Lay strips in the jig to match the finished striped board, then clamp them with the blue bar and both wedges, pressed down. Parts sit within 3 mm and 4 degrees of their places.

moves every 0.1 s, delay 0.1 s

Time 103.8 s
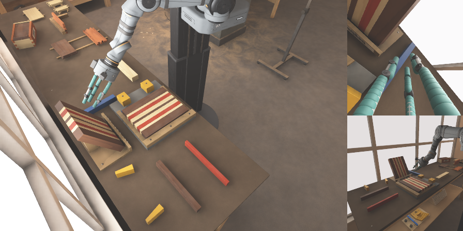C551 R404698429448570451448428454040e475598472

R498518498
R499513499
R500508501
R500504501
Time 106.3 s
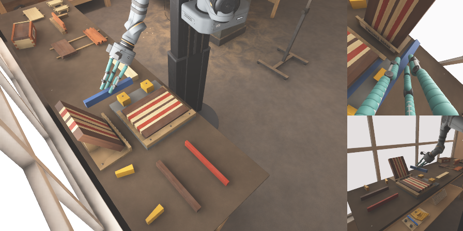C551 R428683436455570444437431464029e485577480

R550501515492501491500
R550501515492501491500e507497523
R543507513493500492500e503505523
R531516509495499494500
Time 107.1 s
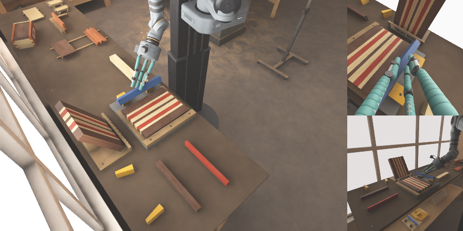C551 R458689446467566433425438477029e486581495

R500503501
hold
R500500500
hold
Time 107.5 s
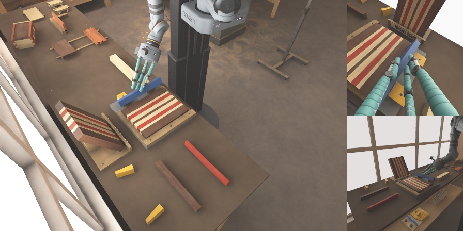C551 R458691446467567433425439476029e486583495

hold
hold
R501507500500499500500
R501514500
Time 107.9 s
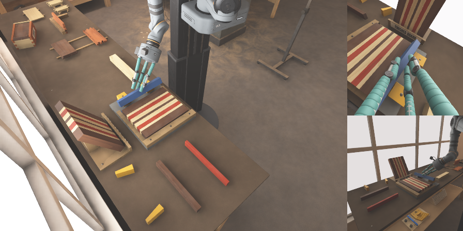C551 R458692446467567433425439476029e486583495

R501515500
R500513500
R499508500
R498505499500500501500
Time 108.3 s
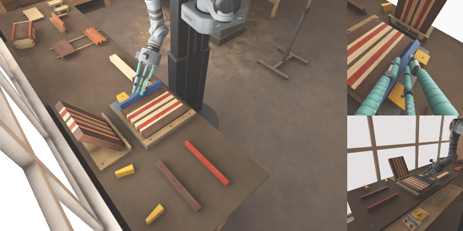C551 R458698445467566433425439476029e483589495

R499504499499500502500
R501505500498500503500
R501504501498500503500
R501503501498500502510
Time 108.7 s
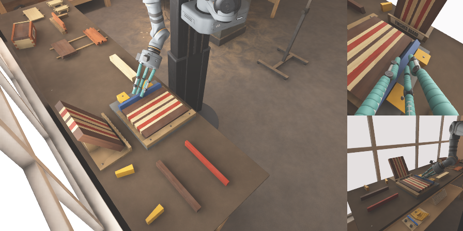C551 R458700445465564432427436477029e483593495

R500502501499500501508
hold
hold
R501500499
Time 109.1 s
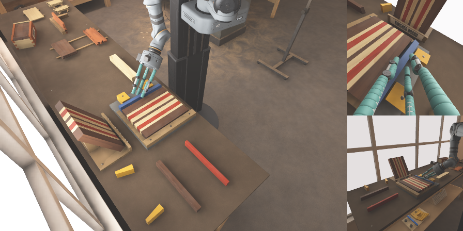C551 R458700446464563431428434478037e483595497

R503499497
R504497495
R504497495
R504499495
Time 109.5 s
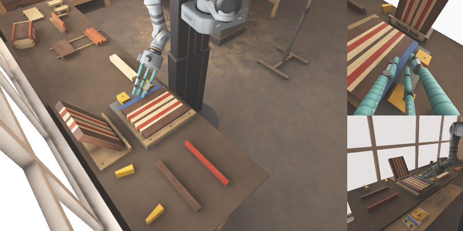C551 R459700444464563431428434478037e483594496

hold
R501500498
hold
hold
R500499500
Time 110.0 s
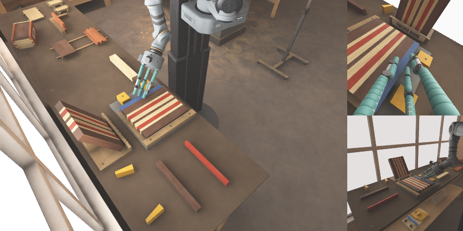C551 R460699443464563431428434478037e484594494

R499499501
hold
hold
hold
R500489501
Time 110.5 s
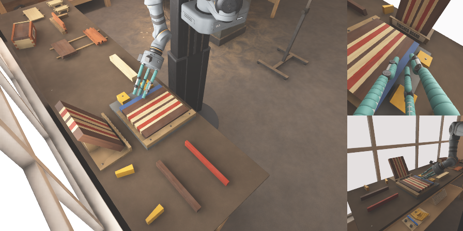C551 R460699443464563431428434478037e484594495

R500478501
R500470500
R501469499e513471498
R500479499
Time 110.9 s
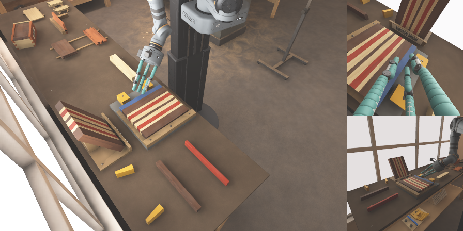C551 R459691444464563431428434478037e486586495

hold
hold
hold
R500500500
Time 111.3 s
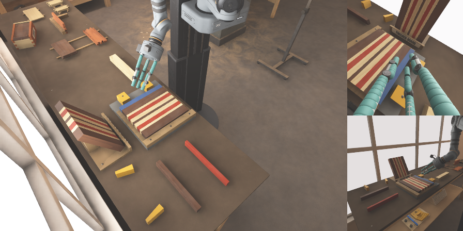C551 R459686443464563431428435478037e489581494

hold
B503500497
B511502487
B523504473
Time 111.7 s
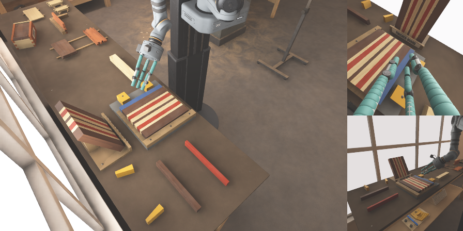C551 R459686444464563431428434478037e489581494

B535506458
B546509446
R501500498500500500500 B554512436
B559517430
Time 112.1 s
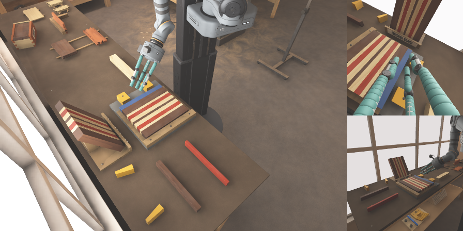C551 R458686442457563435426434486037e493581489

B561521426
B559523427
B556526429
R499501501 B550527434
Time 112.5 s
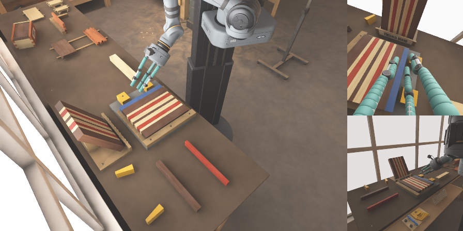C551 R460686442444563446424434502037e503581481

B541525443
B532521454
B522516468
B512509482
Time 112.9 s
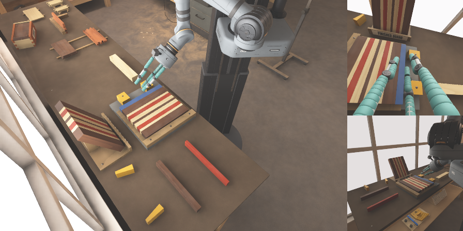C551 R464686444435563456426434515037e514581475

hold
hold
hold
hold
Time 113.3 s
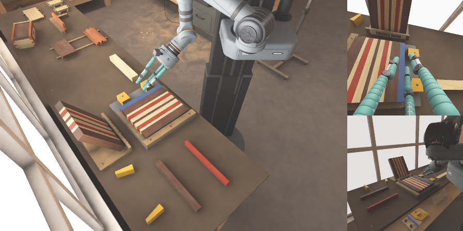C551 R464686445434563459427434518037e515581474

hold
hold
hold
hold
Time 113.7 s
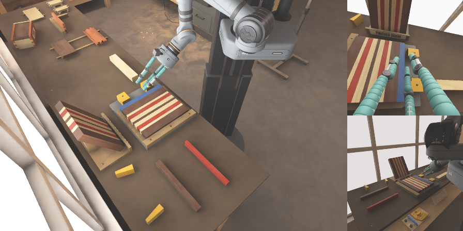C551 R465686445434563459427434518037e515581474

R499500487502499500500
R498501472504498501500
R497502457505497501500
R497502449506497502500
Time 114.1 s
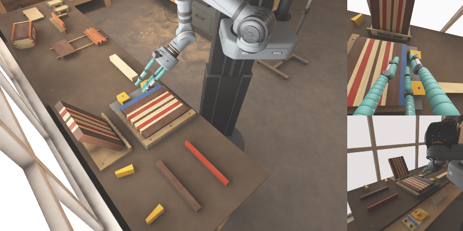C551 R464686440434563459427434515037e515580469

R496501446507496502500
R496501445507496502500
R496501446507497502500
R497501445507497501500
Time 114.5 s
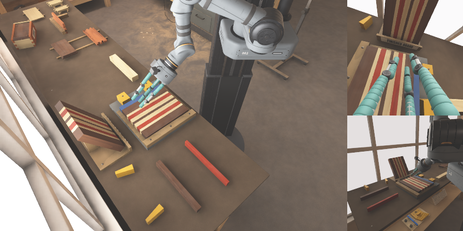C551 R463687418435566461428431504037e515580446

R496501446507496501500
R496501446507496502500
R496502446507496502500
R497501447507497502500
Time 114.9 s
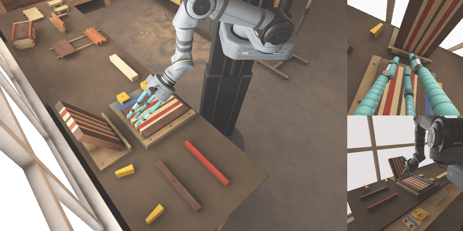C551 R461688395436568465429430493037e520580422

R496501447507497502500
R496501446507496502500
R496501446507496501500
R496503448507496501500
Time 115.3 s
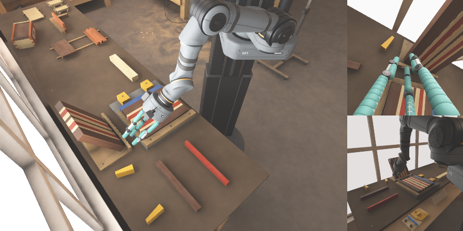C551 R460689372436570469432429482037e526582404

R497509456506497502500
R499516467504498501500
R499517482502499501500
R498514495
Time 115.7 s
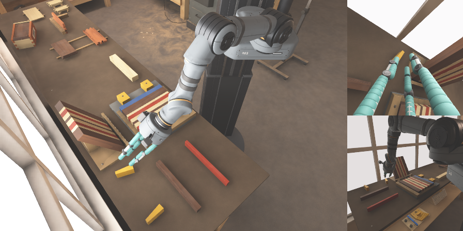C551 R459693352436572472434430472037e529588391

R499509500
R499505501
R500503500
hold
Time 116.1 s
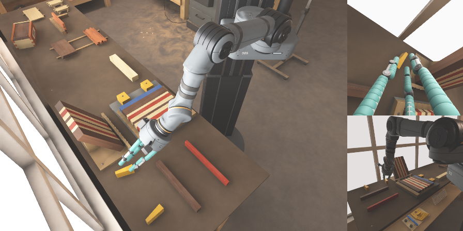C551 R459697351436571472434430472037e529593389

hold
hold
R500510501500499500500
R499520501
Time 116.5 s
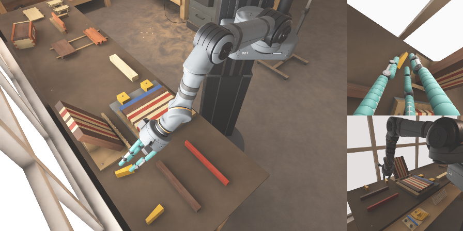C551 R459698351436571472434430472037e529593389

R499522500500499500500
R499517499
R500510500500499500500
R500505500
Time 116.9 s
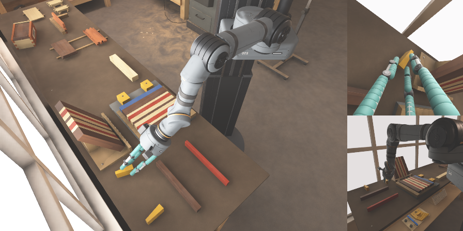C551 R458706351436572472435430471037e527600389

hold
hold
R501500500
hold
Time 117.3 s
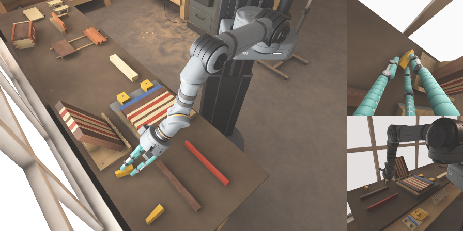C551 R458707351436571471435430471037e526601389

hold
hold
R500500500500500500485
hold
R500500500
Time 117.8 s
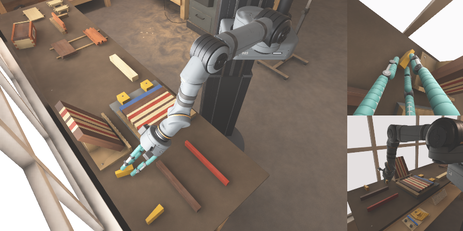C551 R458707351436571471435430471037e527601389

hold
hold
hold
R500493500
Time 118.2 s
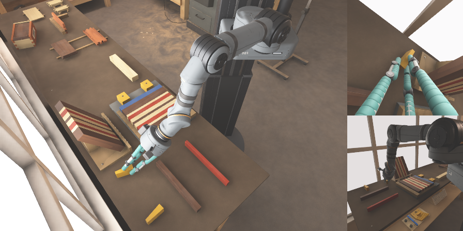C551 R458707351436571471435430471026e527601389

R500479500500500500507
R500464502501499500500
R500453505502497500500
R501455514506491503500
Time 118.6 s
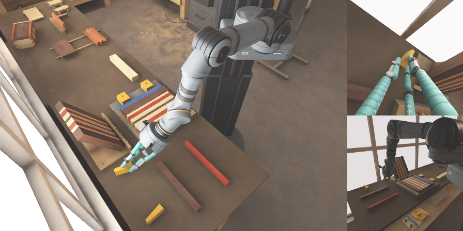C551 R458699351436571471435430470026e528594390

R503466527512483506500
R504479538516477509500
R504489544519473510500
R505496545520471510500
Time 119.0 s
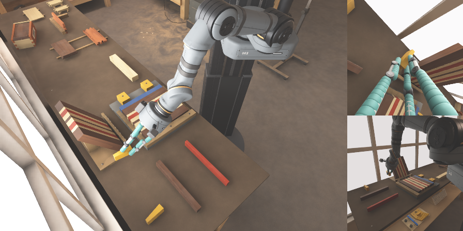C551 R460683364438571467454433442026e528577402

R506499545520471510500
R506499545519470511500
R506498546519470512500
R506498546518471512500
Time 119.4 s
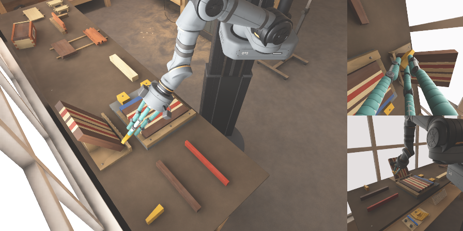C551 R462682380441571462490447416026e523573414

R506498546518471512500
R506498546518471513500
R506498546518471514500
R506498545517471515500
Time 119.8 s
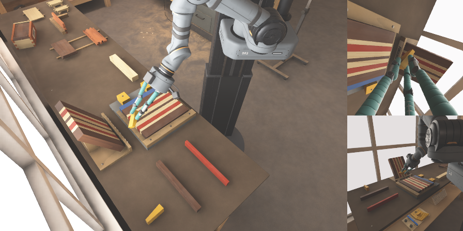C551 R465681402446571455542477412026e517570437

R505498544516472514500
R505498539514476512500
R504498529511481510500
R503499525509484509500
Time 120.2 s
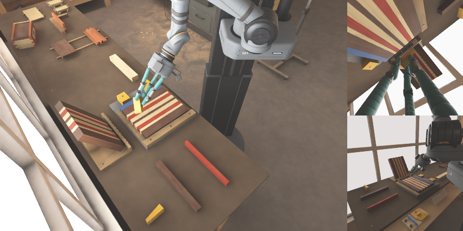C551 R467680418449570451572503430026e515570451

R504499529510482510500
R504498536512478513500
R505497543514474516500
R506498545514472517500
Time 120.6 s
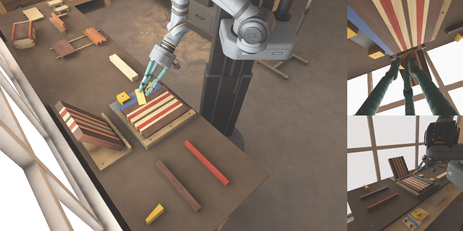C551 R469679433452570447587529460026e516570467

R506498544514472517500
R506498544514472518500
R507498544514473518500
R506503539512476516500
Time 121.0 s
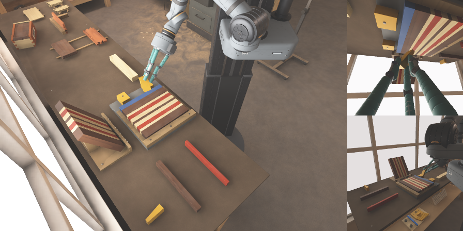C551 R471678452457569442582557505026e519572482

R505511531509481512500
R502518519506488507500e500521513
R500518508503495503500e499517506
R500514501
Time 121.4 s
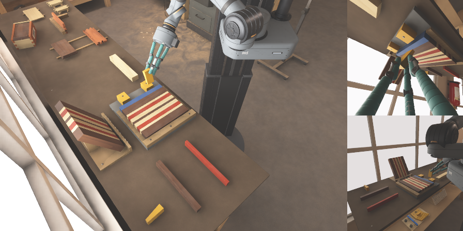C551 R473682463460568439568566530026e518578489

R500508499
R500504499
hold
R500500500
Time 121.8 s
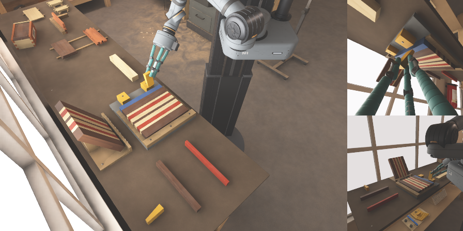C551 R473686463461569439568567531026e518581489

hold
hold
hold
R500503500500500502500
R500507501500500503500
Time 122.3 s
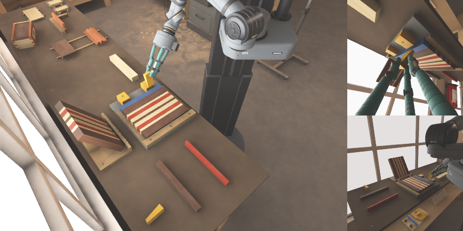C551 R473686464460569439568567531026e518581489

R500509501499500502500
R501508500
R500505500501500501500
R499503501503500502500
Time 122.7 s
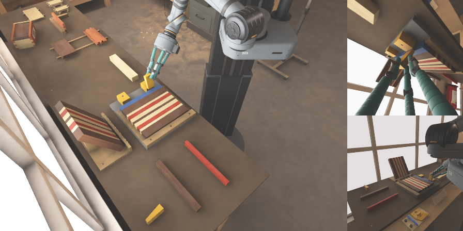C551 R473689464459567439566569531026e518585491

R501501499506500505500
R503501497509500507500
R504503495509501507500e511495489
R504505496507500506500e507498494
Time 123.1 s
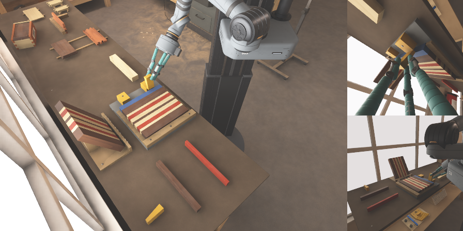C551 R473690463453569445560570538026e521584488

R503508497505500504500e503503498
R502509498503500502500e499505501
R502508498e496504503
R501507499e495504504
